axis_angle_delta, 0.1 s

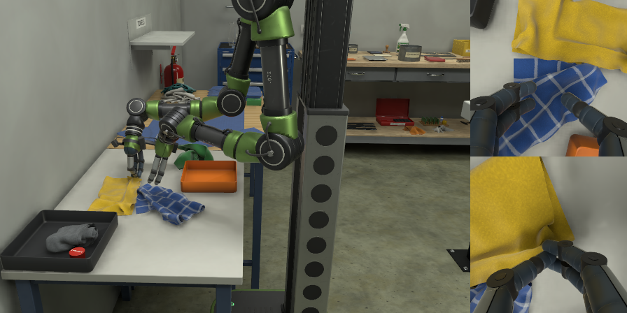R 512 -157 33, 0 0 -100, -18 -98 0, 0, tips 0 1 142, 12 1 145, -12 3 145. L 410 8 99, 34 0 -94, 16 -99 6, 30, tips 0 24 145, 12 -23 147, -12 -23 147. Base. Camera 141 1305 686, 0 -93 -37, -100 -1 1

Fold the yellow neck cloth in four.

right position: 3.0 0.8 0.3; thumb: 0.0 1.4 -0.8; index: 0.0 -1.4 -0.7; middle: 0.0 -1.2 -0.6
left position: 0.0 0.0 0.0; gripper: 3.0; thumb: 0.0 0.0 0.0; index: 0.0 0.0 0.0; middle: 0.0 0.0 0.0
base: 0.0 0.0 0.0
